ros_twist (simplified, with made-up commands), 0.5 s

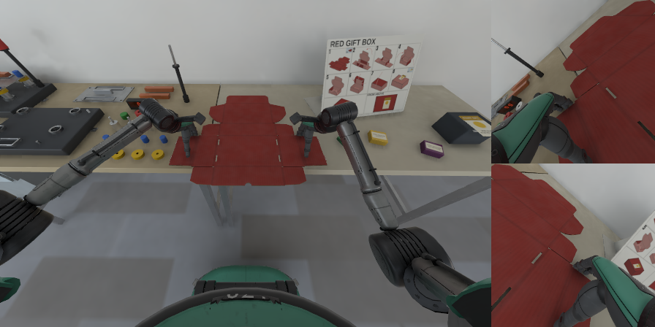R 583 -221 817, -6 0 -100, 100 -1 -6, 96, tips 15 -12 123, 21 106 124, 4 107 125, -13 107 122, -28 104 102. L 583 210 818, -6 0 -100, -100 1 6, 96, tips 15 12 123, 21 -106 124, 4 -106 126, -13 -107 122, -28 -104 102. Base. Head 0 45. Camera 139 0 1275, 60 0 -80, 0 -100 0

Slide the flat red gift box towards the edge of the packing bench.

right_twist: {linear: {x: -0.097, y: -0.001, z: -0.001}, angular: {x: 0.00, y: 0.00, z: 0.00}}
right_gripper: {position: 0.096}
right_thumb: {thumb_x: 0.000, thumb_y: 0.000, thumb_z: 0.000}
right_index: {index_x: 0.000, index_y: 0.000, index_z: 0.000}
right_middle: {middle_x: 0.000, middle_y: 0.000, middle_z: 0.000}
right_ring: {ring_x: 0.000, ring_y: 0.000, ring_z: 0.000}
right_little: {little_x: 0.000, little_y: 0.000, little_z: 0.000}
left_twist: {linear: {x: -0.095, y: 0.000, z: 0.000}, angular: {x: 0.00, y: 0.00, z: 0.00}}
left_gripper: {position: 0.096}
left_thumb: {thumb_x: 0.000, thumb_y: 0.000, thumb_z: 0.000}
left_index: {index_x: 0.000, index_y: 0.000, index_z: 0.000}
left_middle: {middle_x: 0.000, middle_y: 0.000, middle_z: 0.000}
left_ring: {ring_x: 0.000, ring_y: 0.000, ring_z: 0.000}
left_little: {little_x: 0.000, little_y: 0.000, little_z: 0.000}
cmd_vel: {linear: {x: 0.000, y: 0.000}, angular: {z: 0.000}}
head: {pan: 0.00, tilt: 0.00}
